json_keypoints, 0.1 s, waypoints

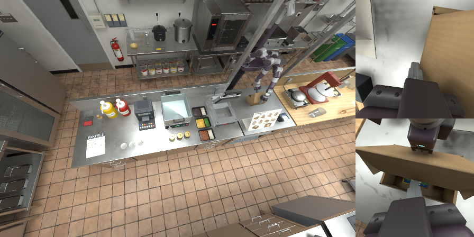R 446 -9 124, 55 26 -79, 42 -91 -1, 0. L 593 -4 81, 22 0 -98, -98 -1 -22, 0. Base. Camera 1306 -1551 1540, -41 14 -90, 21 98 6
{"right": {"points": [379.7, -40.8, 219.5, 441.4, -0.3, 124.3, 449.8, -18.4, 124.2]}, "left": {"points": [566.8, -3.7, 197.9, 583.1, -4.2, 78.6, 602.6, -4.1, 82.9]}, "base": [0.0, 0.0, 0.000]}

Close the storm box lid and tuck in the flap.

{"right": {"points": [377.2, -40.3, 195.0, 439.0, 0.2, 100.0, 447.5, -17.9, 99.8]}, "left": {"points": [574.7, -2.3, 201.8, 591.0, -2.7, 82.5, 610.7, -2.6, 86.9]}, "base": [0.5, -0.6, 0.000]}
